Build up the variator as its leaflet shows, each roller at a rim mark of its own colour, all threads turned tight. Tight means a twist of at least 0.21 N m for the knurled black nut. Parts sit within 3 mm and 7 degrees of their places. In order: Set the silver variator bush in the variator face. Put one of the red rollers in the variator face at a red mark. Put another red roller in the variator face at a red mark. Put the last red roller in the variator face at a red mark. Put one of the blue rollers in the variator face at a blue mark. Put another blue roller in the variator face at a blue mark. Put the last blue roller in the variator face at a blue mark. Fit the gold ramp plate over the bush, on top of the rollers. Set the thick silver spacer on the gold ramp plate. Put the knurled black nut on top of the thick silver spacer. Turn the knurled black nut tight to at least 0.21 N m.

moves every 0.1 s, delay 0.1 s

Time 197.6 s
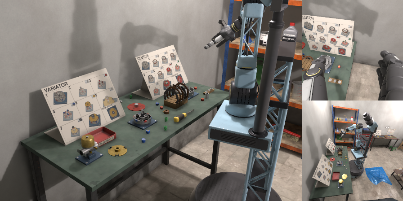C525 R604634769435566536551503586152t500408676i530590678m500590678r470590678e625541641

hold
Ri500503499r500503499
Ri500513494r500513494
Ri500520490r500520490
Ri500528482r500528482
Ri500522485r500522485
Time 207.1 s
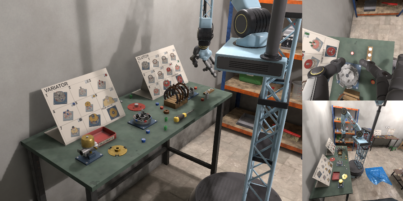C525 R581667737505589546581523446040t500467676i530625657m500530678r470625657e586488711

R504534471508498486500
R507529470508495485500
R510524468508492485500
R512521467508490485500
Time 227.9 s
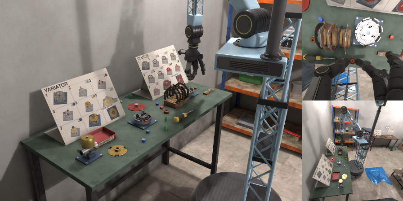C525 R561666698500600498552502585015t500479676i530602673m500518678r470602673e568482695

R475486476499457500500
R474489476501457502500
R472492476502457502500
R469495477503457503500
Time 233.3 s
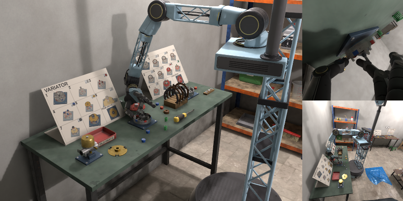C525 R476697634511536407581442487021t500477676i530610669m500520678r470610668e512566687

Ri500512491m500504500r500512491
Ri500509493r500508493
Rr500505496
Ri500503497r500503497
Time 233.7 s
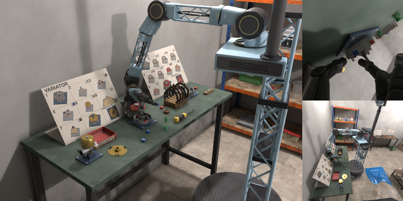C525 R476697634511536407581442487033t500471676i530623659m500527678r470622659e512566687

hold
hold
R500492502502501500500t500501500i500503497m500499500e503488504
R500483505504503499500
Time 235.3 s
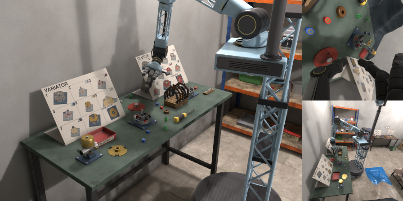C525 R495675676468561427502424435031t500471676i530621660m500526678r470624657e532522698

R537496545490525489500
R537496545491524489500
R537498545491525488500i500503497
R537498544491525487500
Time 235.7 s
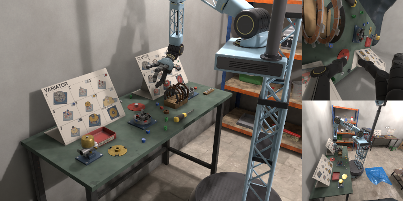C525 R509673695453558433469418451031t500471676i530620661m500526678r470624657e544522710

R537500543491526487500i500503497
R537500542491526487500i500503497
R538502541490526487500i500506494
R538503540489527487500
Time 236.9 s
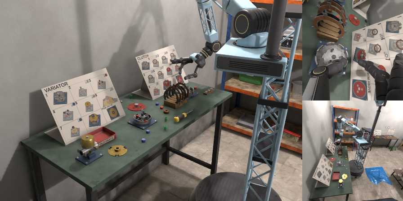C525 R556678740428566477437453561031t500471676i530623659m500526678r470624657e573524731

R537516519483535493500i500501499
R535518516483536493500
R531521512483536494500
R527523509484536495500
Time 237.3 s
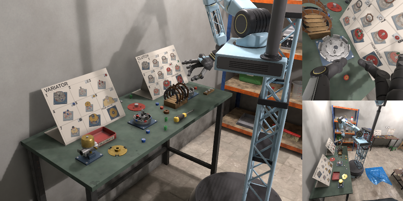C525 R571685748428570496472477593031t500471676i530625657m500526678r470624657e582528736

R522526505485532496500
R517525503488527497500
R510523502492519498500
R506519500496511499500
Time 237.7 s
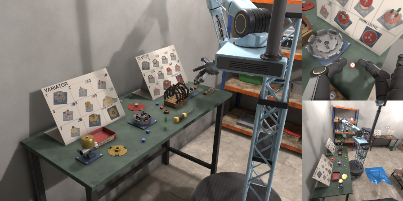C525 R579695751433574511513497599031t500471676i530625657m500526678r470624657e589534741

R502511500
R501504500500501500500
hold
R500500499
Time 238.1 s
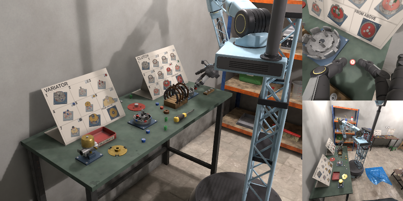C525 R580699751434574513519499598031t500471676i530625657m500526678r470624657e591538742

hold
R499501500
R499503502
R499505502499500499500
R500505502
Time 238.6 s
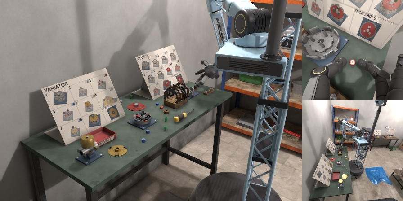C525 R580700752434574513519499598031t500471676i530625657m500526678r470624657e591539743

R500505501500500500500
R500506500
R500506500
R500506500
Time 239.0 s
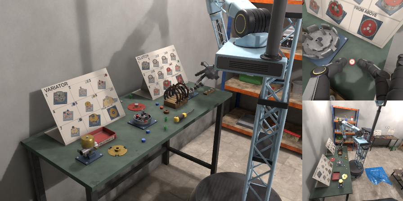C525 R580703752434574513519500598031t500471676i530625657m500526678r470624657e591541743

R500505500
R500504500
R500503500
hold
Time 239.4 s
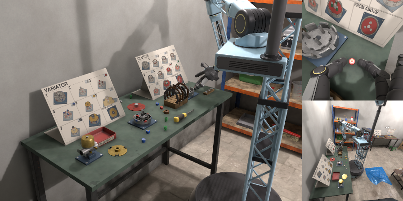C525 R580705752434574513519500598031t500471676i530625657m500526678r470624657e591543744

R500502500
R500500500
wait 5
Rt500503500m500497500
Rt500507500m500494500
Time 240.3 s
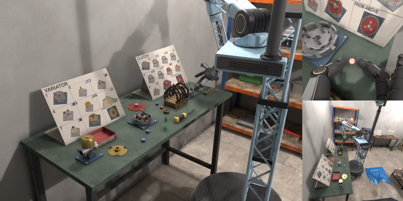C525 R580705752434574513519500598031t500472676i530625657m500526678r470624657e591544744

Rt500510500m500491500
Rt500506500m500495500
Rt500506500m500494500
Rt500502499i500499501m500497499r500500501
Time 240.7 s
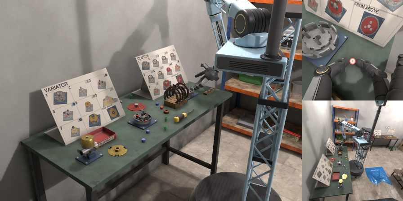C525 R580705752434574513519500598017t500479676i530625657m500519679r470624657e591544744

Rt500503498i500495504m500494497r500495505
Ri500493506m500495497r500493506
R500499500t500505498i500493506m500494498
R500497500t500505499i500493506r500496503
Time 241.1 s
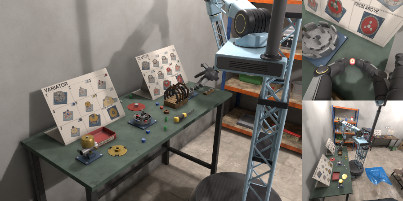C525 R580705752434574513519500598016t500479676i530620661m500518678r470619662e591544744

R500493499i500495504r500496503
R500486498500498500500i500498501r500495504
R499479495501493501500i500501499
R498472489502486502500
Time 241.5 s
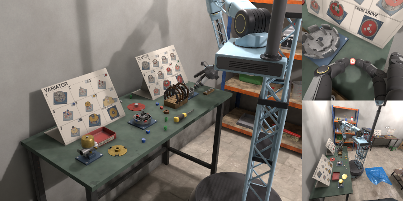C525 R580701752434574512518499598016t500480676i530612667m500519678r470614665e591541743

R495468481503479502500
R493464471504473503500r500501499
R491463463505470503500i500503497m500493498r500501499
R489464456506471504500t500505499i500502498m500492498r500499500
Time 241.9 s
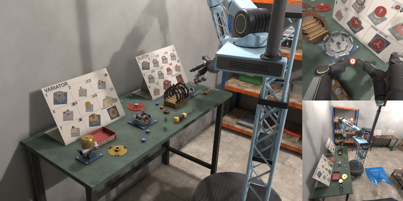C525 R578688742431572495487494599015t500480676i530613667m500519678r470613667e589531739

R487465452507473504500t500505498i500502499m500491497r500497502
R484468448508476505500t500506498i500502499r500494504
R482471447509478505500i500501499m500491497r500493505
R479475445509479506500r500494504
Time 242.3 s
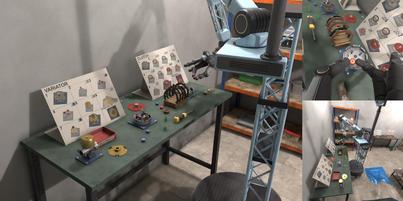C525 R572674722432570479455482587015t500480676i530613667m500518678r470609669e582518732

R475478446509480508500i500499501
R471483446509481510500
R468487447510481511500
R465492448510482512500
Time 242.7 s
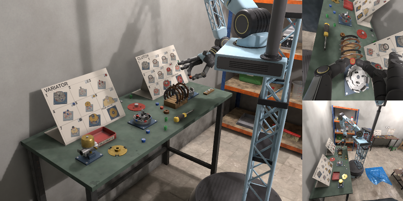C525 R562666701431566470436464568015t500480676i530610669m500518678r470605672e577510725

R462495450510483514500
R460500452511483515500
R458503454512484515500e471521496
R457507455514485515500
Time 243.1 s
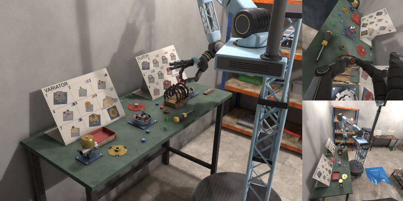C525 R546664681428558463431442544015t500480676i530611668m500518678r470605672e569513723

R456509456515486516500
R457512458518487516500
R457515460520489516500
R458519460524491515500e451539480
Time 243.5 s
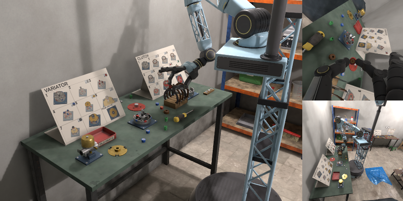C525 R529668663423551461440422516015t500480676i530611668m500518678r470605672e555523720

R459522462527494514500
R460524463530497512500
R463525465531500510500e448547462
R468525468532503507500e462551472
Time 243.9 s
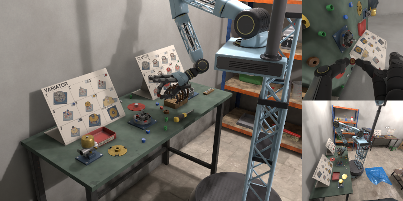C525 R512677648417549472456413479015t500480676i530611668m500518678r470605672e535539710

R473525472531506505500e475557484
R477526477529508502500e474557476
R480527479526509500500e468552462
R485526483520508499500e471541462
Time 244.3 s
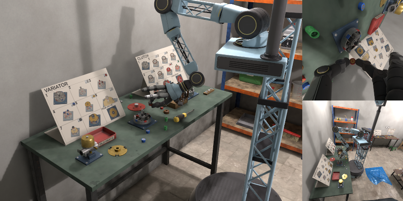C525 R501687639413550499458426448015t500480676i530611668m500518678r470605672e521560700

R492523490513506499500e481532473
R498514498506503499500e492518486
R500508500t500505498m500492497r500499500e498509496
Rm500491497
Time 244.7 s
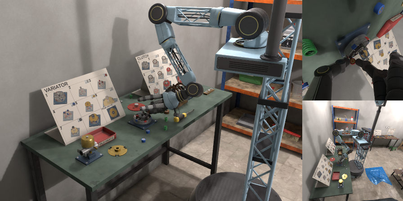C525 R497694635414550513453435440015t500480676i530611668m500518678r470605672e513573689

Rt500504499i500501499m500493498
Ri500503498m500494498r500502499
Rr500504498
Rt500504499r500505497
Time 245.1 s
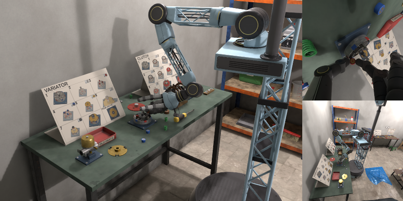C525 R497695635415550513453435440015t500480676i530613667m500518678r470605671e513573689

R500501500i500502498
R500503500
R499504500
R499504500500500501500i500498501r500501499
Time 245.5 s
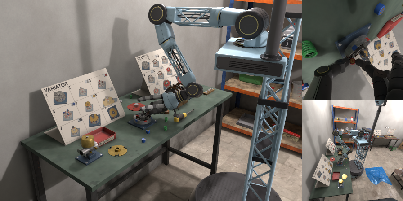C525 R497695635415551513453435440015t500480676i530615665m500518678r470609669e513573689

R499504500i500496503
R500503500
hold
hold
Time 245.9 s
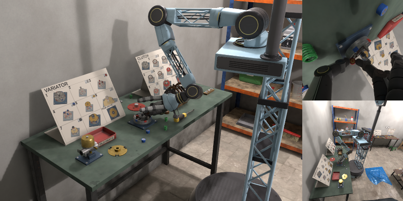C525 R497697635414550513453435440015t500480676i530612667m500518678r470609668e513575688

Rt500503499r500501500
Rt500501499m500498499
Rt500499500m500501500r500499500
hold
Rt500499500m500501500r500499500
Rt500499500m500501500
Rt500497500m500502500
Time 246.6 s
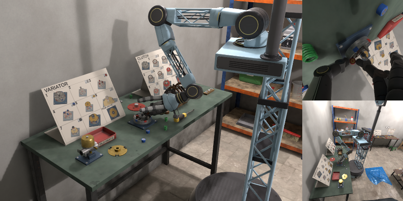C525 R497697635414550513453435440018t500479676i530611668m500520679r470609668e513575688

Rt500494500i500503497m500505500r500504498
Rt500493500i500508494m500507500r500509494
Ri500511492r500511493
Ri500510493r500510492
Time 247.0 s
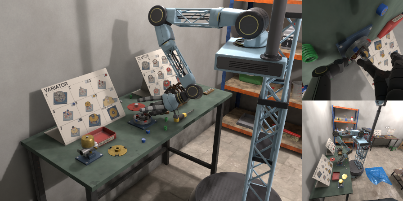C525 R497697635414550513453435440025t500475676i530612667m500523679r470612667e513575688

Ri500506495m500501499r500507494
Rt500499499
Ri500502498r500503498
hold
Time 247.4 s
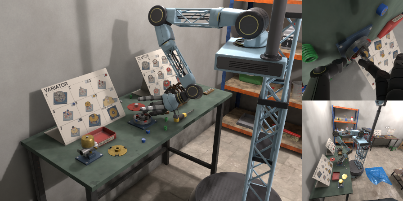C525 R497697635414550513453435440033t500471676i530623659m500527678r470623658e513575688

hold
Ri500503497
hold
R501497501i500502498
R502490502500500499500t500503499i500501499m500495499r500498501
R505483507499500497500t500499500i500503497m500501500r500500499
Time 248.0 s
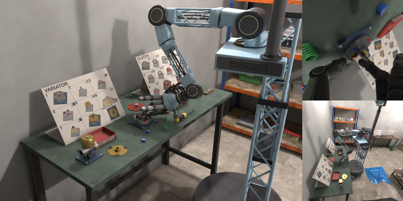C525 R497696635414550513453435440033t500471676i530622660m500527678r470625657e513575688

R511481516499500493500t500503499i500502498m500496499r500499501
R516484526499503487500t500499501i500503497m500501501r500502499e516450520
R517490536501508482500t500500501m500499500e518444518
R516494540504514479500t500503500i500501499m500495499r500496504e515444509
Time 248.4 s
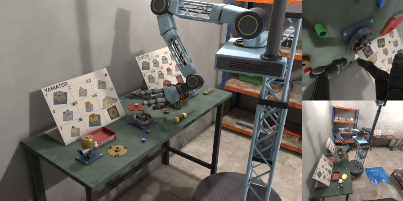C525 R501690641419558513447439441030t500472675i530621661m500525677r470625657e516561693

R513496537507518480500t500501500i500505496m500501500r500499500
R512497532508520482500r500501499
R511500529509521483500t500499500i500505496
R513503527510522482500i500504496e493482479
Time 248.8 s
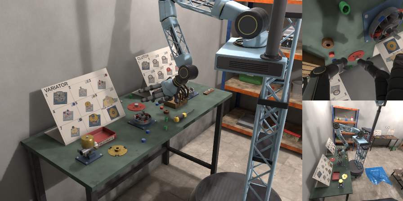C525 R508689658445575536419463454029t500472676i530622659m500525678r470624657e520543693

R513507524511523482500i500502498e493497487
R511512519512522483500e489511487
R508519515512521484500e484522484
R505522508509515488500
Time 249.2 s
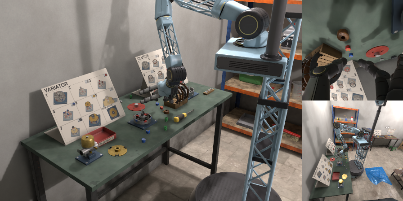C525 R514692668478577559403489478031t500472676i530625657m500526678r470625657e517540688

R502521503506509492500
R502514501
hold
hold
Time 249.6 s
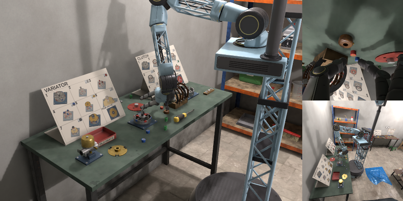C525 R515699670492574567401500489031t500472676i530625657m500526678r470625657e512549683

hold
hold
R499501500
R498503500
R498504500
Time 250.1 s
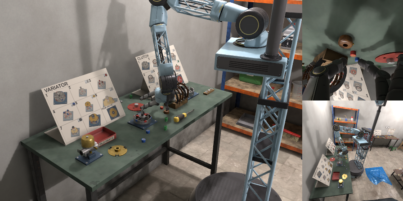C525 R515700670492574567401500489031t500472676i530625657m500526678r470625657e512549683

R498505500
R499506500
R500506500
R500506500
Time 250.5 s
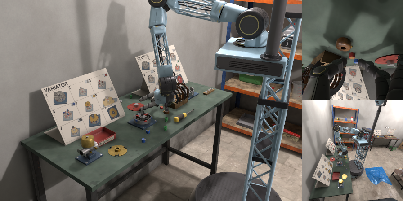C525 R514702670492574567401500489031t500472676i530625657m500526678r470625657e511551682

R500506499
R500506499
R500504500
R500503500
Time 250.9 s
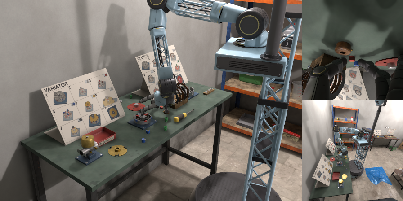C525 R514704669492574567401500489031t500472676i530625657m500526678r470625657e511554682

R500502500e501504503
R500502500
R500502500
R500500500
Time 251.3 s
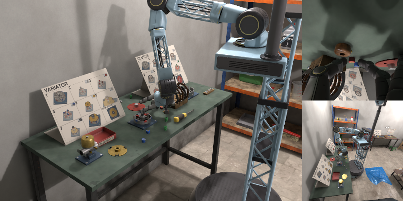C525 R514705669492574567401499489031t500472676i530625657m500526678r470625657e511555682

hold
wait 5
R501500501i500499501
R501500502
hold
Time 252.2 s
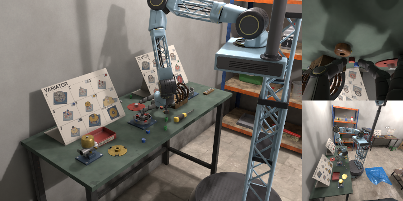C525 R514705669492574567401499489031t500472676i530625657m500526678r470625657e511555683

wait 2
Rt500503500m500497500
R500500501t500506500m500494500
Rt500510500m500491500
Rt500501500m500499500
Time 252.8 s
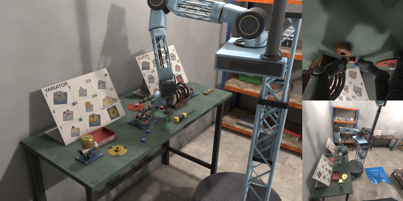C525 R514705670492574567401499489027t500474676i530625657m500524678r470625657e511555683

Rt500504499i500497503m500495498r500497503
Rt500503499i500493506m500494498r500493506
R500499500m500495499r500493506
R500497500i500492506m500496499r500493506
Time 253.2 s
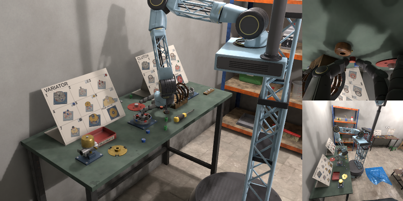C525 R514705670492574567401499488017t500478675i530624658m500518677r470623659e511555683

R500492500t500504499i500492506m500495499r500493505
R500486499500501500500i500492506r500493505
R498479494501504503500t500503499i500492506
R496474486502508508500t500502499i500492505m500497499r500496503e500487495
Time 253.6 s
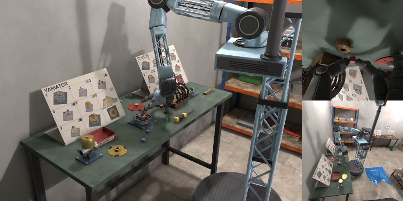C525 R514702670492574566401499489016t500479675i530615665m500518677r470613666e512551683

R493472476502512514500i500496502r500497502
R491474467502514521500t500502500r500499501
R490478461501513527500m500496499r500501499
R489482457498511531500t500503499i500500501r500500499e487512474
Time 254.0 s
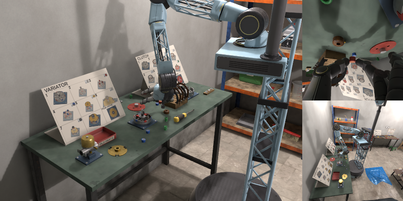C525 R512691662488571569402481503016t500479675i530608669m500518677r470610669e511547679

R488486456495509533500t500504499i500498502m500494498e488518479
R488490457491507534500t500505499i500495503r500496503e489522479
R488494457488505534500i500497502m500493498r500493504e489523482
R489497457484503533500i500497501r500492505e492527488
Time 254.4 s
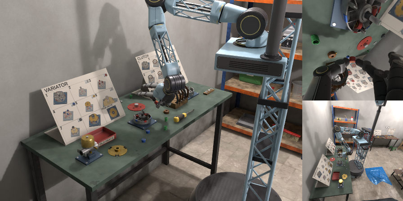C525 R506685644467566568421442519016t500479676i530607671m500518677r470609668e506552670

R490499459480502531500i500497502r500496502
R490502462476501530500r500497502
R489505466473499528500i500496502e497519497
R489509473471496526500i500498501r500497501e493502482
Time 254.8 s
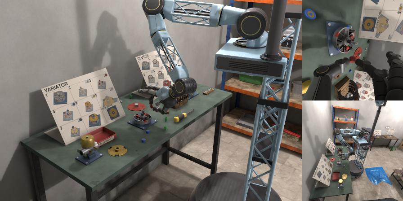C525 R501684628442562553453422541015t500479676i530603673m500518678r470603673e503563667

R488512481471493523500e491493469
R489516489473491518500e495499483
R491519495479492512500
R495520500486494507500
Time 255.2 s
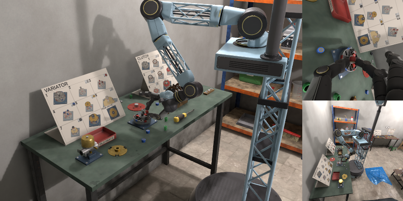C525 R496688618420555525473431568015t500479676i530601674m500518678r470599674e501563660

R498516499493496504500
R500509499i500499500m500494498r500501500
Rt500503499i500502498m500496499r500504498
Ri500505497r500506497
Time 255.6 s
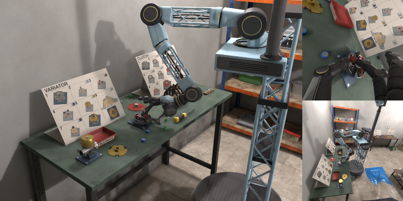C525 R494694617416552513474439574016t500479676i530601674m500518678r470600674e501570662

Ri500507496r500507496
Ri500507496r500506496
R500502500501501500500
R500504500503501501500
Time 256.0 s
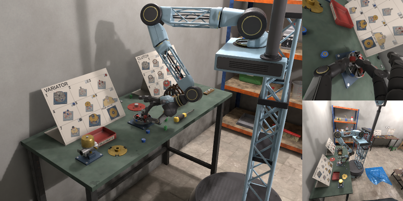C525 R495694618416552513473439574016t500479676i530607670m500518678r470607670e502570663

R500506499504501501500i500502499r500502499
R499505499504500501500
R500504500503500501500
R500502501502501501500
